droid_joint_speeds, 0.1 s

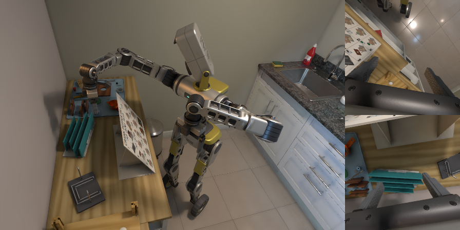R joints 124 53 -114 78 -72 98 -131, 486 -359 288, 0 0 -100, 46 89 0, 90. L joints 133 45 -103 108 -56 98 -118, 364 174 344, 0 0 -100, 0 100 0, 110. Torso joints 476. Base. Camera 917 511 1047, -59 -47 -66, -67 74 8

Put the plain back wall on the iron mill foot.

[0.17, 0.29, -0.41, 0.09, -0.02, -0.20, 0.47, 0.36, 0.00, 0.00, 0.00, 0.01, 0.00, -0.01, 0.00, 0.00, 0.002, 0.000, 0.000, 0.00]
